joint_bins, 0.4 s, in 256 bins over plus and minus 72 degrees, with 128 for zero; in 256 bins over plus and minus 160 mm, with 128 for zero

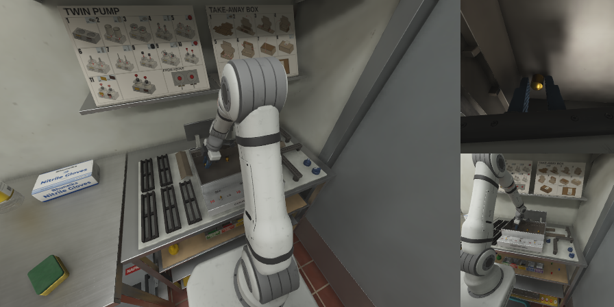R joints 3 23 117 32 36 -121, 551 42 964, 16 31 -94, -99 -2 -17, 23. Torso joints 505. Base. Camera 1 121 1542, 68 -25 -68, -35 -94 0

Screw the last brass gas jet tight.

117 132 118 85 139 134 53 128 128 128 128
